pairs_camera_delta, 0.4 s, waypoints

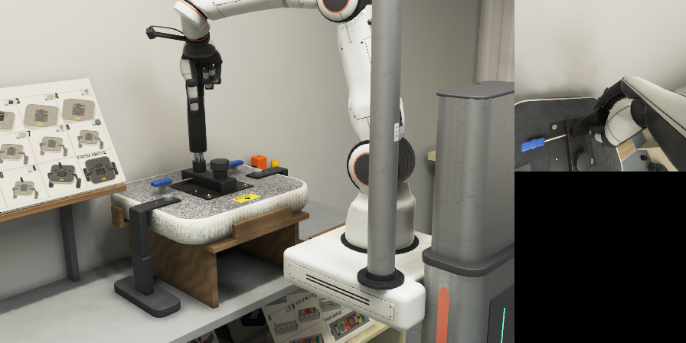R -173 -186 1672, 3 96 27, -4 -27 96, 37, tips 21 37 176, 34 95 178, 9 96 178, -14 61 79, -31 60 72. Base. Camera 748, -3 -96 -27

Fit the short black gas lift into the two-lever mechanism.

position x=+2 y=+4 z=+1 rotation rx=+0.1 ry=-0.7 rz=+0.1 grip=+5 thumb thumb_x=+0 thumb_y=-3 thumb_z=+0 index index_x=+0 index_y=+2 index_z=+0 middle middle_x=+0 middle_y=+2 middle_z=+0 ring ring_x=+1 ring_y=+0 ring_z=+0 little little_x=-1 little_y=+0 little_z=+0 | base forward=+0 left=+0 turn_left=+0.0
